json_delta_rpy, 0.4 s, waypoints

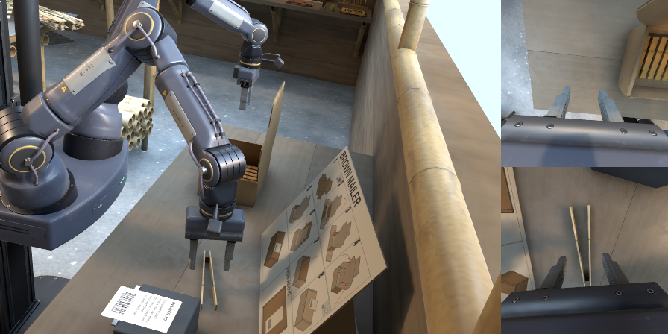R 489 -264 50, 0 0 -100, -97 -24 0, 58. L 441 412 155, 1 0 -100, -6 -100 0, 45. Base. Camera 605 -1067 691, -7 89 -45, 98 15 13

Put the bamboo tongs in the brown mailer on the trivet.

{"right": {"position": {"x": -0.5, "y": 0.2, "z": -34.3}, "rotation": {"roll": 0.0, "pitch": -0.3, "yaw": -0.1}}, "left": {"position": {"x": -0.6, "y": 0.1, "z": 0.0}, "rotation": {"roll": -0.1, "pitch": 0.0, "yaw": 0.0}}, "base": {"forward": -0.1, "left": 0.0, "turn_left": 0.0}}
